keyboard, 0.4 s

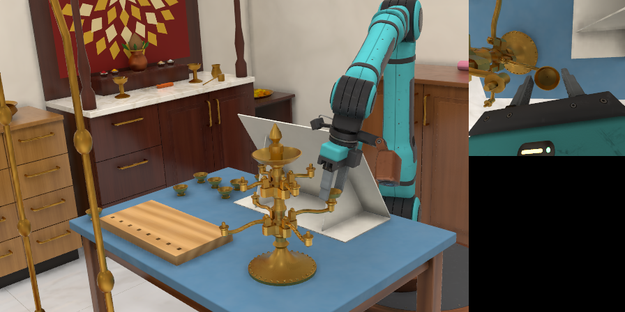R 190 477 1252, -21 97 10, 62 5 78, 57. Base. Camera 642, -2 29 96, 100 7 0

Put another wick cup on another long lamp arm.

> d17 r66 s20 k3 e7 l5 z13
